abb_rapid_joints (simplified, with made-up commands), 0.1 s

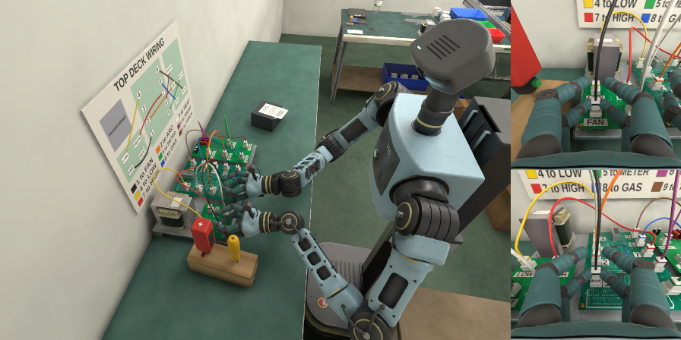R joints 32 2 -61 94 -38 -70 157, 579 47 90, 97 2 -25, 2 -100 0, 19, tips 19 -19 131, 19 16 131, -19 12 131, -19 -12 131. L joints 9 39 -34 124 -22 -55 150, 560 187 92, 97 0 -26, 0 -100 0, 17, tips 19 17 131, 19 -17 131, -19 -12 131, -19 12 131. Torso joints 663. Base. Camera 364 627 822, 13 -67 -73, -98 -19 0
T_ROB_R: MoveAbsJ [31.7,2.4,-60.8,93.6,-38.2,-70.5,156.9], v10, fine, tool0;
T_ROB_R: g_MoveTo 18.6;
T_ROB_R: Set_thumb [18.7,-18.6,130.8];
T_ROB_R: Set_index [18.6,16.2,131.2];
T_ROB_R: Set_middle [-18.6,11.8,130.5];
T_ROB_R: Set_ring [-18.6,-12.1,130.7];
T_ROB_L: MoveAbsJ [9.4,38.9,-34.2,123.8,-21.5,-55.2,150.2], v10, fine, tool0;
T_ROB_L: g_MoveTo 17.2;
T_ROB_L: Set_thumb [18.7,16.7,130.9];
T_ROB_L: Set_index [18.6,-16.7,130.9];
T_ROB_L: Set_middle [-18.6,-12.1,130.9];
T_ROB_L: Set_ring [-18.6,11.8,130.8];
Set_torso [662.6];
Set_base [0.0,0.0,0.0];

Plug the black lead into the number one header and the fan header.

T_ROB_R: MoveAbsJ [31.6,2.4,-60.9,93.7,-37.9,-70.7,156.7], v30, fine, tool0;
T_ROB_R: g_MoveTo 18.7;
T_ROB_R: Set_index [18.6,15.8,131.2];
T_ROB_R: Set_middle [-18.6,-29.0,98.4];
T_ROB_R: Set_ring [-18.6,29.0,98.4];
T_ROB_L: MoveAbsJ [9.2,39.0,-34.3,123.9,-21.1,-55.4,150.1], v30, fine, tool0;
T_ROB_L: g_MoveTo 17.6;
T_ROB_L: Set_middle [-18.6,31.8,96.1];
T_ROB_L: Set_ring [-18.6,-31.8,96.1];
Set_base [-0.2,-0.1,0.0];
